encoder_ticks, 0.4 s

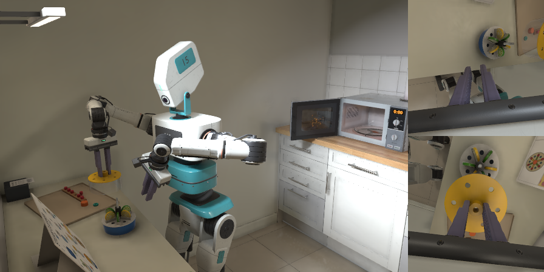R joints 119 32 -99 103 -65 91 -22, 414 -114 235, 0 0 -100, 100 2 0, 28. L joints 122 67 -109 116 -54 72 45, 390 182 222, 0 -50 -86, 1 -86 50, 20. Torso joints 387. Base. Camera 1006 1203 778, -64 -72 -27, -74 67 -3
3402,2413,917,3223,1308,3081,1798,28,3431,2805,808,3363,1435,2867,2564,20,387,0,0,2048

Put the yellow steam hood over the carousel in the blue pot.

3394,2413,915,3228,1304,3072,1800,24,3431,2805,808,3363,1435,2866,2564,20,388,0,0,2048
